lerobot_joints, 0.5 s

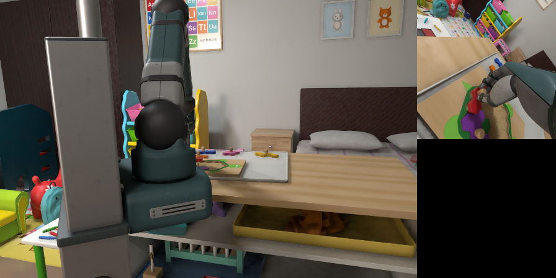R joints -66 32 110 2 -3, 275 525 63, 2 -3 -100, 36 93 -2, 9, tips 16 34 124, 24 59 125, 7 57 125. Torso joints 580. Base. Camera -102 -684 371, 36 91 -19, 93 -37 -3
{"j1.pos": -66.4, "j2.pos": 32.0, "j3.pos": 110.2, "j4.pos": 2.0, "j5.pos": -2.8, "grip.pos": 10, "thumb_x.pos": 15.7, "thumb_y.pos": 33.5, "thumb_z.pos": 124.2, "index_x.pos": 24.1, "index_y.pos": 58.7, "index_z.pos": 124.8, "middle_x.pos": 6.6, "middle_y.pos": 56.9, "middle_z.pos": 125.2, "t1.pos": 579.9, "forward.pos": 0.0, "left.pos": 0.0, "turn_left.pos": 0.0}

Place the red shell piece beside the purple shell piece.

{"j1.pos": -66.4, "j2.pos": 32.8, "j3.pos": 110.9, "j4.pos": 0.1, "j5.pos": -2.7, "grip.pos": 0, "thumb_x.pos": 15.5, "thumb_y.pos": 36.5, "thumb_z.pos": 123.4, "index_x.pos": 23.9, "index_y.pos": 57.5, "index_z.pos": 124.4, "middle_x.pos": 6.5, "middle_y.pos": 54.5, "middle_z.pos": 124.3, "t1.pos": 579.9, "forward.pos": 0.0, "left.pos": 0.0, "turn_left.pos": 0.0}
